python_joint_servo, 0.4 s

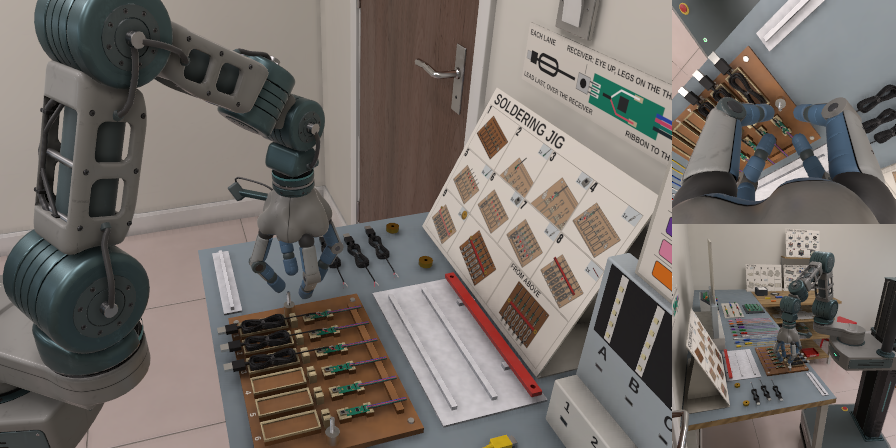R joints 25 -69 13 120 0 48 26, 442 161 882, -1 0 -100, 95 32 -1, 42, tips 0 -31 157, 31 0 157, 0 30 157, -30 0 158. Torso joints 551. Base. Camera 454 -601 1459, 5 84 -53, 100 -7 -2
arm.servo_j([0.428, -1.207, 0.222, 2.093, -0.005, 0.835, 0.457])
arm.gripper.move(0.042)
arm.move_thumb(0.000, -0.031, 0.157)
arm.move_index(0.031, 0.000, 0.157)
arm.move_middle(0.000, 0.030, 0.157)
arm.move_ring(-0.030, 0.000, 0.158)
torso.move(0.551)
base.move(0.000, 0.000, 0.000)

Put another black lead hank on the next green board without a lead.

arm.servo_j([0.239, -1.092, 0.409, 1.814, -0.011, 0.914, 1.062])
arm.move_ring(-0.030, 0.000, 0.157)
